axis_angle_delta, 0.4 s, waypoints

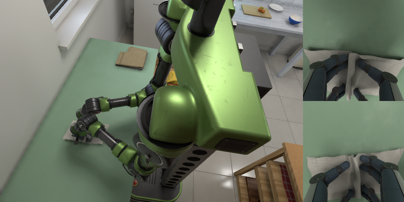R 486 -59 156, -2 0 -100, -100 -3 2, 23, tips 0 -17 141, 12 23 144, -12 22 144. L 483 33 156, -2 0 -100, 100 3 -2, 22, tips 0 17 141, 12 -22 144, -12 -22 144. Base. Camera 127 419 1190, 0 -58 -82, -99 -13 9

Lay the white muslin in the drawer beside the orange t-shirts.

right position: 0.6 0.0 -0.1; rotation: -0.16 -0.97 0.18 0.1; gripper: 2.5; thumb: 0.0 -0.5 0.4; index: 0.0 -0.1 0.2; middle: 0.0 0.0 0.2
left position: 0.6 0.1 -0.1; gripper: 3.6; thumb: 0.0 1.0 0.5; index: 0.0 -0.4 0.2; middle: 0.0 -0.4 0.2
base: 0.0 0.0 0.0
